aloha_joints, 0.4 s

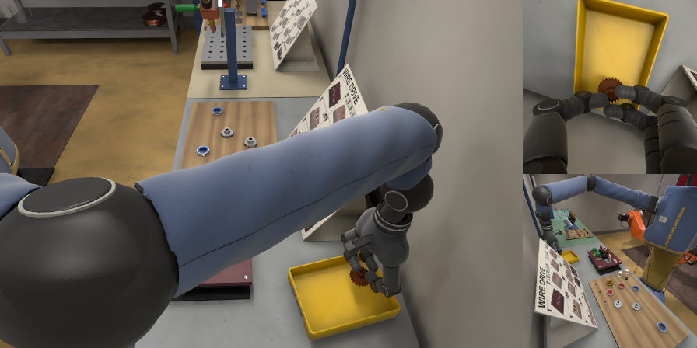R joints 108 40 -121 73 -76 19 27, 909 -437 70, -2 1 -100, -8 100 1, 1, tips 0 -15 159, 15 17 161, -15 1 156. Torso joints 608. Base. Camera 590 -725 730, 21 68 -71, 96 -29 1
[1.886, 0.693, -2.118, 1.279, -1.319, 0.337, 0.476, 0.01, 0.000, -0.015, 0.159, 0.015, 0.017, 0.161, -0.015, 0.001, 0.156, 0.608, 0.000, 0.000, 0.000]

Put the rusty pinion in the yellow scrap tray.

[1.806, 0.696, -2.103, 1.271, -1.255, 0.279, 0.592, 0.00, 0.000, -0.003, 0.151, 0.015, 0.001, 0.153, -0.015, 0.001, 0.155, 0.608, 0.000, 0.000, 0.000]
